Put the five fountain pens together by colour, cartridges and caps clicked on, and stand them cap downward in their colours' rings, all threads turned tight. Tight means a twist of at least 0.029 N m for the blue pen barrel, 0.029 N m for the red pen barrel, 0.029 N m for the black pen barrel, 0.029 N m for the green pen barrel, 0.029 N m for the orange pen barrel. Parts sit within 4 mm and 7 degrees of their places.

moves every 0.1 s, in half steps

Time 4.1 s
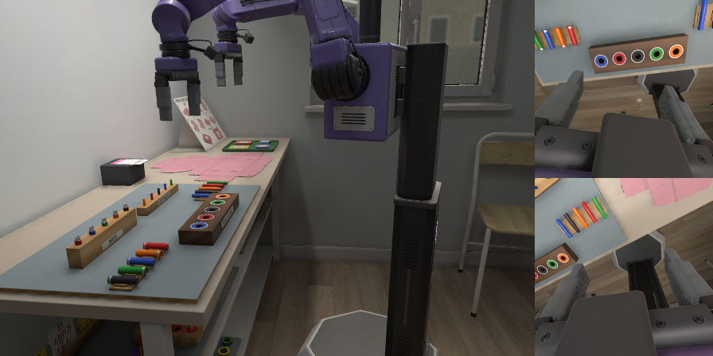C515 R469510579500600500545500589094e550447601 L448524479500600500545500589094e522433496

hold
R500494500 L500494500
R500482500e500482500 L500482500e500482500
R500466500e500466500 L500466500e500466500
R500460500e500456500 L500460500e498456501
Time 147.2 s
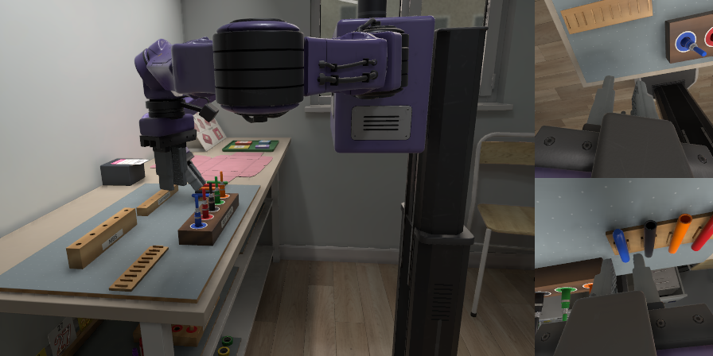C515 R448582532557582492515500599024e488496552 L453551428500600500551500586025e496498356

L503500498
hold
hold
hold
R500514500
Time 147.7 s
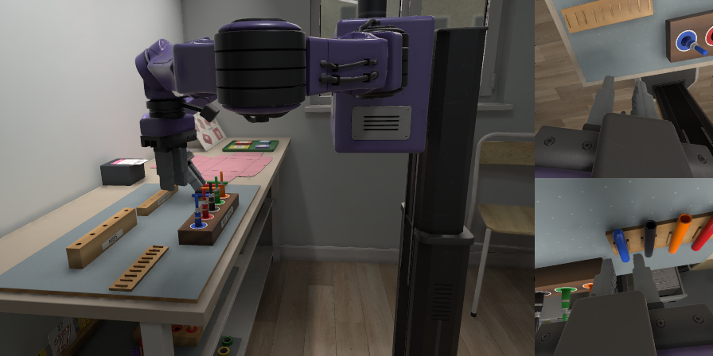C515 R448582532557582492515500599024e488496552 L453551428500600500551500586025e496498356

R500526500
R500536500
R500534500
R500524500
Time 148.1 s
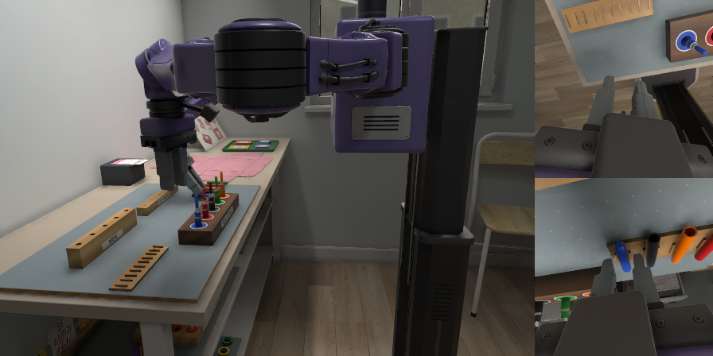C515 R448586532557582492515500599024e488500550 L453551428500600500551500586025e496498356

hold
hold
hold
R500500500500502500476
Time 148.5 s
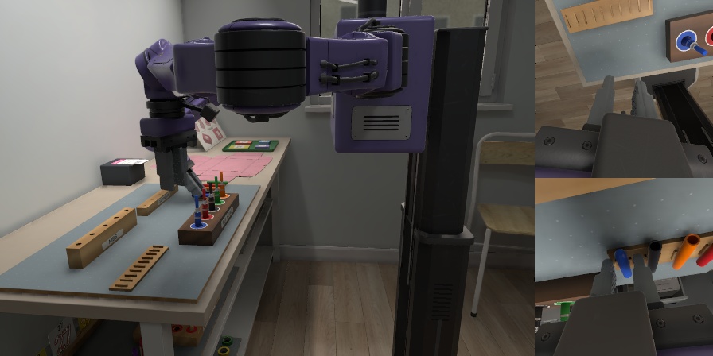C515 R448588532557582492515500599024e488501550 L453551428500600500551500586025e496498356

hold
hold
hold
R500496500
R500480500499498503500
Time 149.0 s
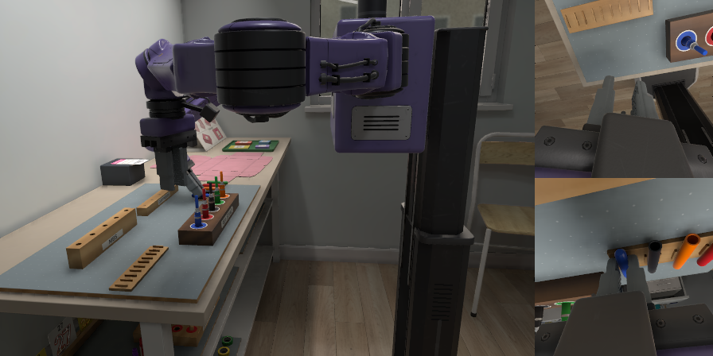C515 R448588532557582491516500599012e488501550 L453551428500600500551500586025e496498356

R500458500502496506500e504456524
R497438499502490518500
R497428495503486527500
R497426488503482537500
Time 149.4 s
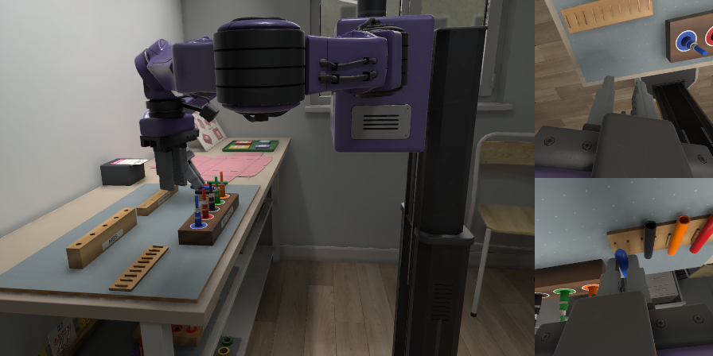C515 R447580532550586495511500599012e489490555 L453551428500600500551500586025e496498356

R499428477503480541500
R501434466501478542500
R502442456500478543500
R504450447497478543500
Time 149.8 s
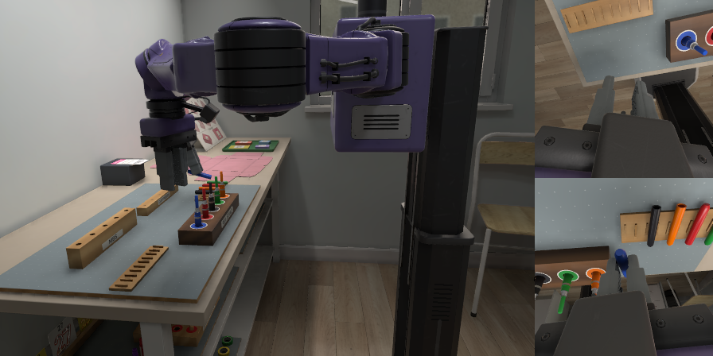C515 R447569527529596501499500600012e495473560 L453551428500600500551500586025e496498356

R506454441497478543500e538434513
R509458434495478544500
R510462428494478542500
R512466420492478542500
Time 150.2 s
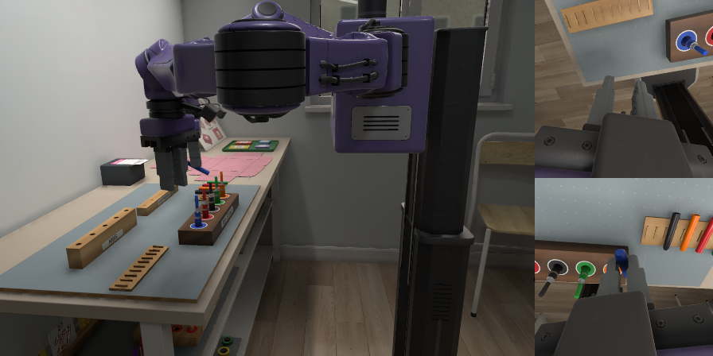C515 R448561516503600501486500599012e501462561 L453551428500600500551500586025e496498356

R511470416492478542500
R513474410490478543500e522450468
R513476407490478543500e521452460
R515478404487478542500e521452448
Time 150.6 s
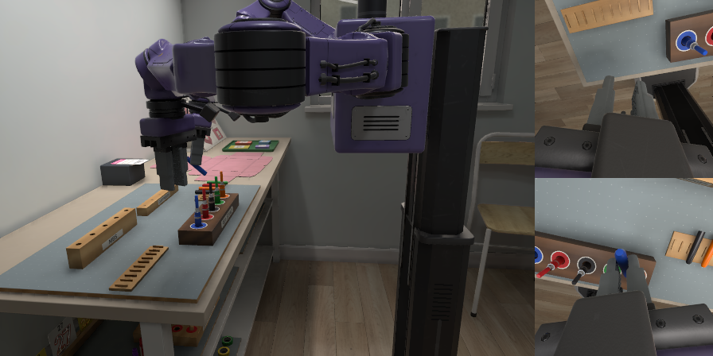C515 R450557502479598495474500597012e505453556 L453551428500600500551500586025e496498356

R517478402486478540500e522448432
R519478401484478542500e528446415
R519478401483478540500e529450409
R520480403482478538500e517472431
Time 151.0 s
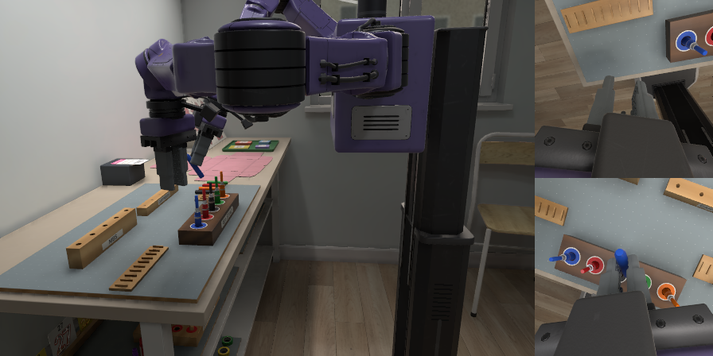C515 R453553486458589483462499593012e509444543 L453551428500600500551500586025e496498356

R521482405482478538500e492506477
R521482405479478538500e465538516
R518482407478478539500e447562535
R515486411475478538500e439576535
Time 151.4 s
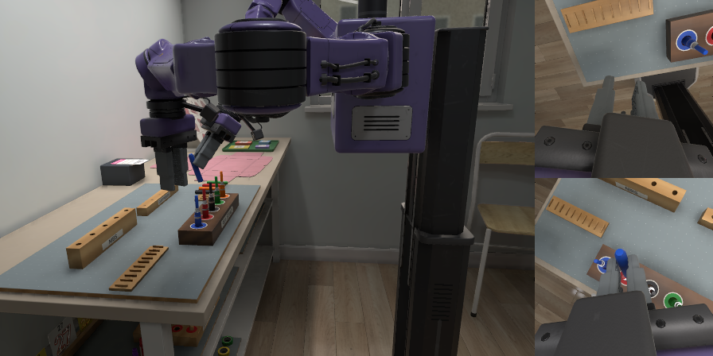C515 R456550470443576469451499587012e506447541 L453551428500600500551500586025e496498356

R514494419475478538500e438584529
R511510440478482532500
R506524465484488523500 L500500500
R501526487
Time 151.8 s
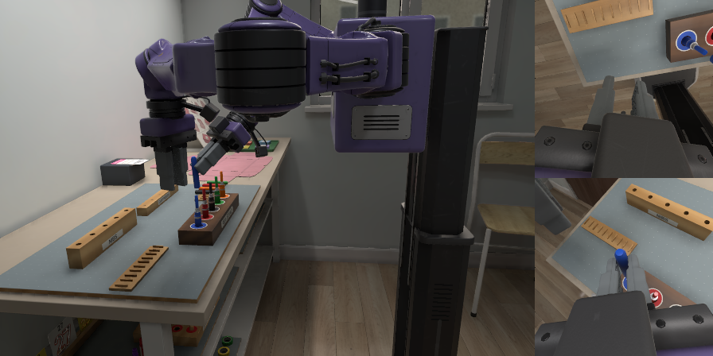C515 R458551458435560454442500581012e497460545 L453551428500600500551500586025e496498356

R499518498496496505500
hold
hold
hold
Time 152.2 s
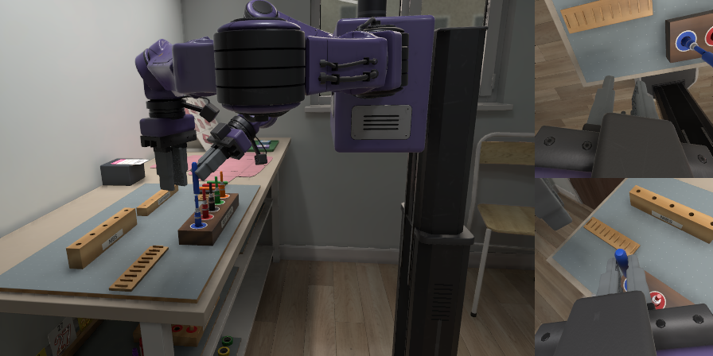C515 R458553458435558451440500580012e495464546 L453551428500600500551500586025e496498356

hold
R497506502
R496512501
R496524501
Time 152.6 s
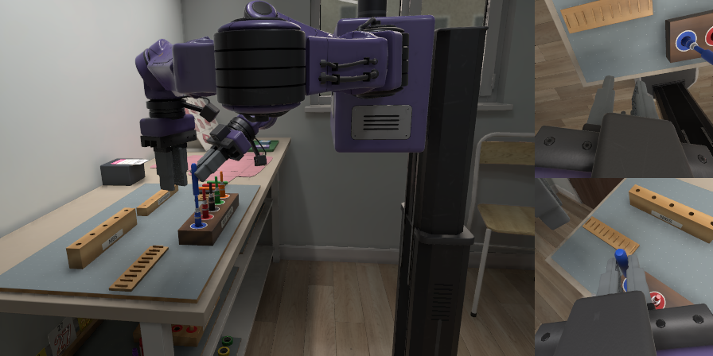C515 R458555458435558451440500580012e495465546 L453551428500600500551500586025e496498356

R498532501
R501538502
R501538502
R500528500
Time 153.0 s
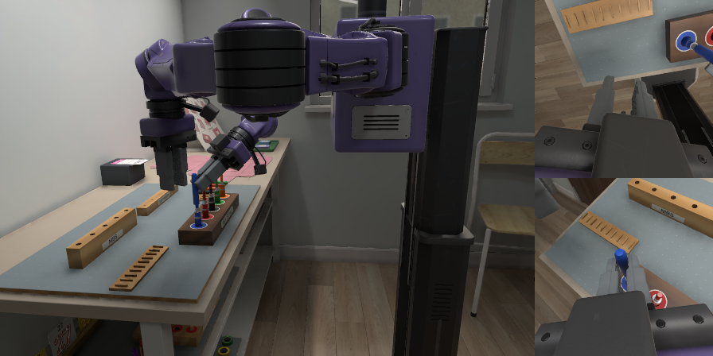C515 R458561458435558451441500580012e492470546 L453551428500600500551500586025e496498356

hold
hold
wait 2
R503500501
hold
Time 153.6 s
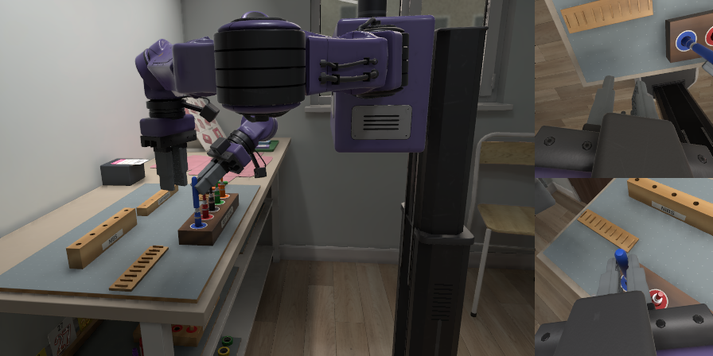C515 R458562458435558451440500580012e492472545 L453551428500600500551500586025e496498356

R503502501
R503504501
R503508501
R500508500
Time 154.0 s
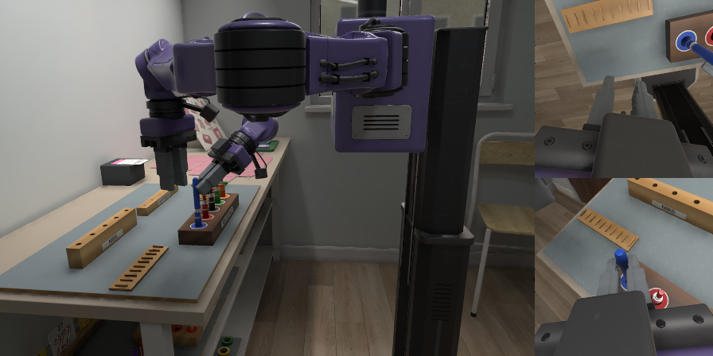C515 R458562458434558451440500580012e491472545 L453551428500600500551500586025e496498356

R500508500e498502494
hold
hold
hold
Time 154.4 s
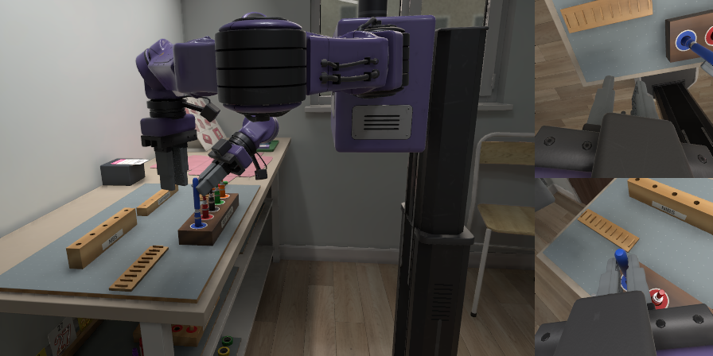C515 R458562458434557451440500580012e491472545 L453551428500600500551500586025e496498356

hold
hold
R500502500
R500498500
hold
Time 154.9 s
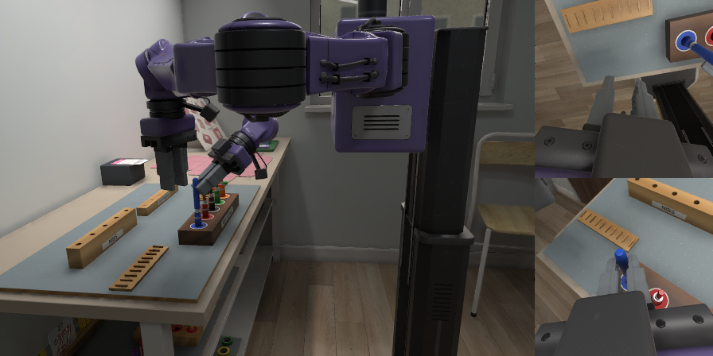C515 R458562458434558451441500580012e491472545 L453551428500600500551500586025e496498356

R500498500
hold
hold
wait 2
R498504501
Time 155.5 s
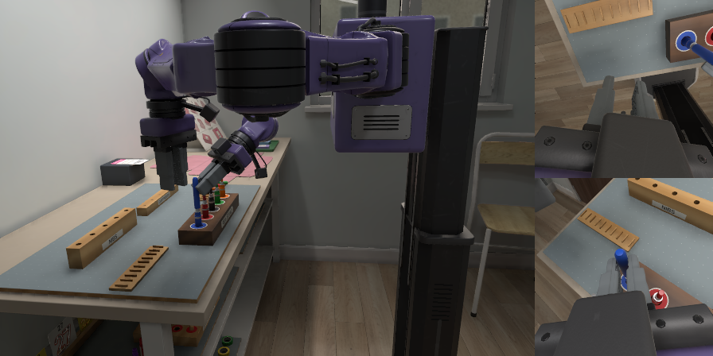C515 R458562458435558451440500580012e491472545 L453551428500600500551500586025e496498356

R501506502
R501508502
R501506502
hold
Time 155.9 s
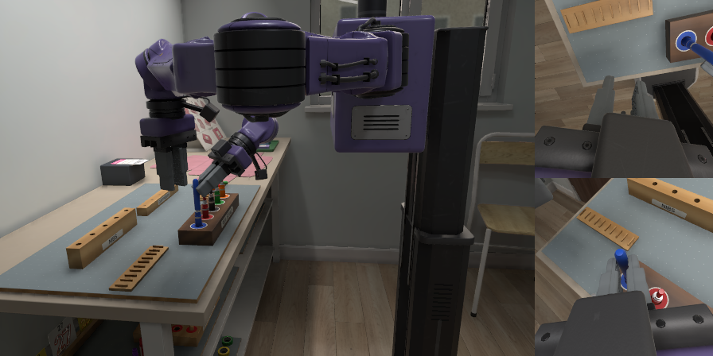C515 R458563458435558451440500580012e491472545 L453551428500600500551500586025e496498356

hold
R500500500
hold
hold
R500500500500500500514
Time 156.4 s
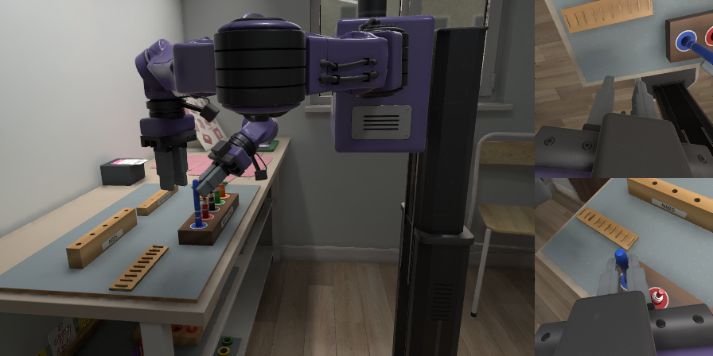C515 R458563458435558451440500580013e491473545 L453551428500600500551500586025e496498356

hold
hold
hold
R500508500500504500500 L503498512500492500500
R499524498500508500500 L505496533500476500500
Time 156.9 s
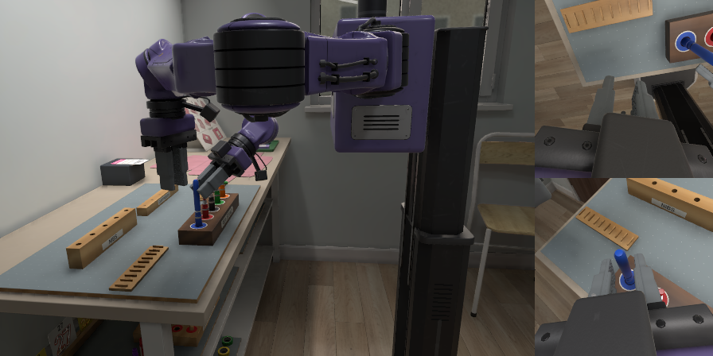C515 R458564458434558452441500581026e491473545 L453551429500600500549500587025e496498356

R499540498500512500500 L510494565500460500500
R497554499499516503500 L513492597500452500500
R497558499499518503500 L518492618500448500500e428486579
R497560499498518501500 L518492629500448500500e427484589
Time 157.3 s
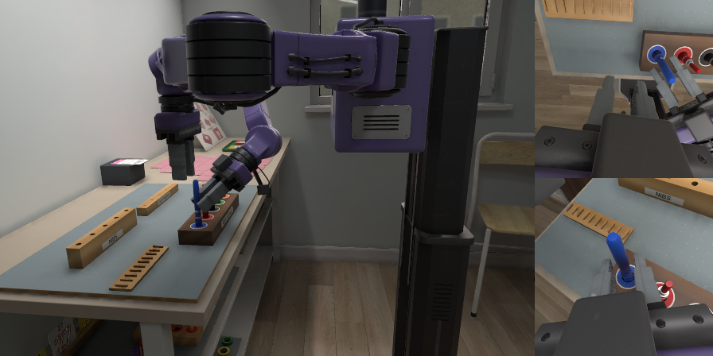C515 R457573458430557458449500586026e488481541 L455550444500600500524500597025e487495364

R499550498500516500500e490548471 L517502613500448500500e438488584
R499540498 L514518582500450500500e456496565
R499524498500506500500 L508526545500438500500
L504520517501418502500
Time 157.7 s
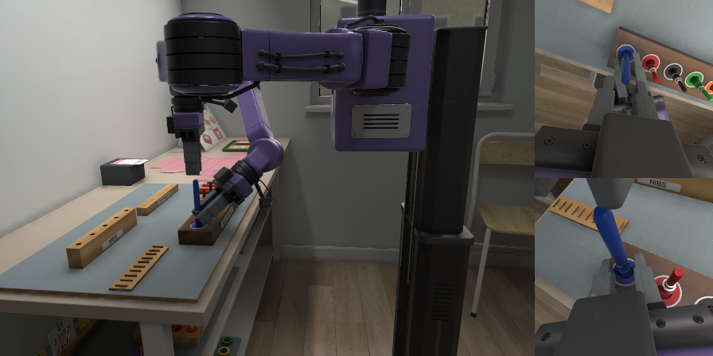C515 R457579458427557462454500589026e487488537 L457552458501600499492501600025e479494377

L502510503501398502500e499480506
L500502500501388502500e503474498
L501500502502386499500
L500498500500384500500e502468503
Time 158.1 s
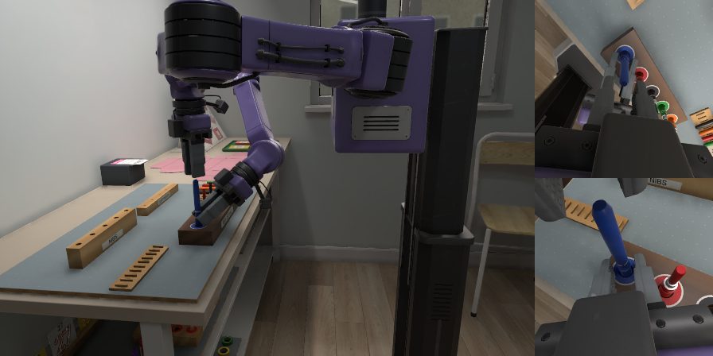C515 R457579458427557462454500589026e487489537 L458553458500600500435500576025e479490377

L500498500500394500500e504448507
L504500502500410500500e511398524
L504500502500426500500e524344551
L501498502500436500500e538320576
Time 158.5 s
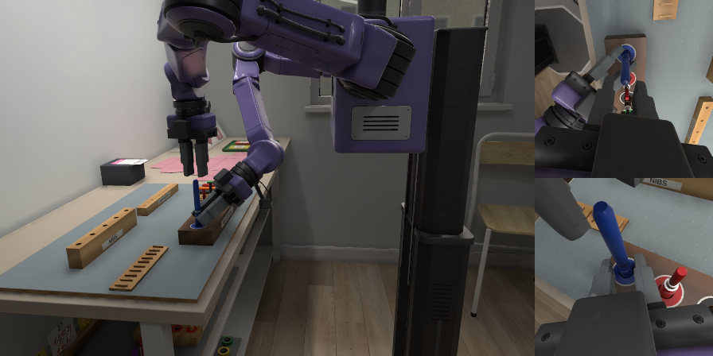C515 R457579458427557462454500589026e487489537 L458553458501600500406501534025e480476381

L496496498498452501500e537362567
hold
hold
hold
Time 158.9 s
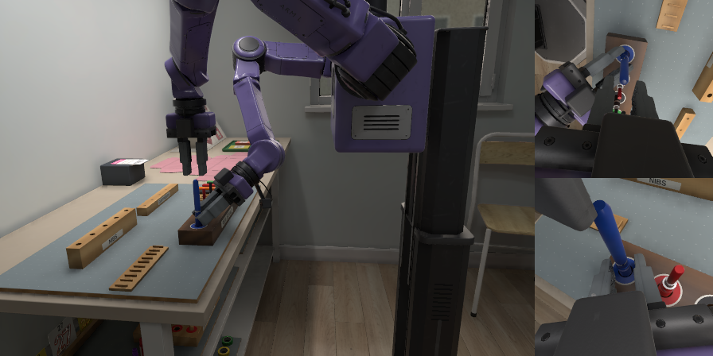C515 R457579458427557462454500589026e487489537 L458553458500600499402500518025e485458389

hold
L500500500
R501498502500500500474 L501504502500500500500
L501514502e499496510
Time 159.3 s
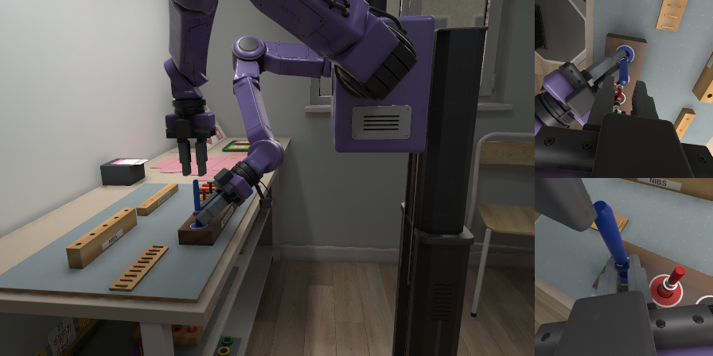C515 R457579458427557462454500589014e487489537 L457553458500600499402500518025e484458389

L500524500e498494516
L500532500e497494521
L500534500e494496521
L500534500e494498521
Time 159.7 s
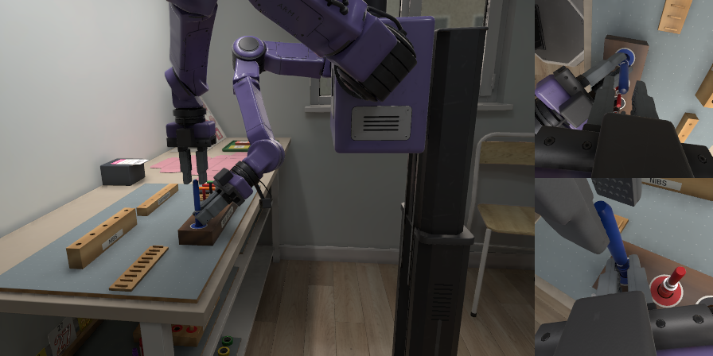C515 R457579458427557462454500589014e487489537 L458558458501600499402501518025e484458392

L500528500e495496518
hold
hold
hold
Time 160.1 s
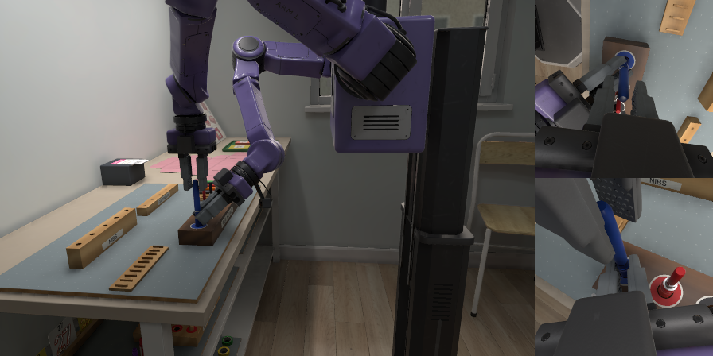C515 R457579458427557462454500589014e487489537 L457561458500600500402500518025e483457395

L502500499500500500483
hold
L500500500
hold
L500500500500516500500e502496503
